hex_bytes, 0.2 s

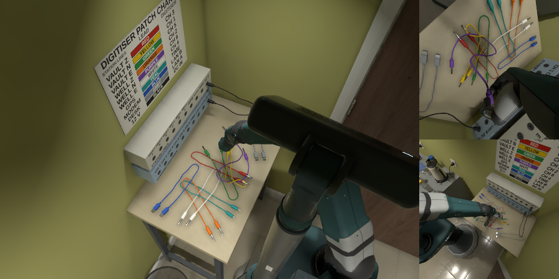R 37 974 701, 7 50 86, -59 72 -37, 2, tips 18 34 106, 19 57 107, 7 45 62. Base. Camera 2004, -3 82 57, 100 4 0

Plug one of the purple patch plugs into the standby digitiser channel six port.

6DC99D8EA7BF5E355CFFF8028147F28007EC7F3800800800800800800
